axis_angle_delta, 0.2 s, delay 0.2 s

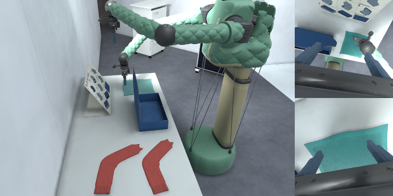R 810 -184 73, 0 0 -100, -4 -100 0, 110. L 873 -23 505, 0 0 -100, 0 -100 0, 110. Base. Camera 880 1547 1013, -13 -83 -55, -99 15 0

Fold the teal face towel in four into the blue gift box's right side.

right position: 0.0 0.0 0.0; rotation: 0.80 0.60 -0.02 0.2; gripper: 7.5
left position: -3.8 -2.0 -5.6; rotation: 0.26 0.09 -0.96 0.5; gripper: 7.5
base: 0.0 0.0 0.0
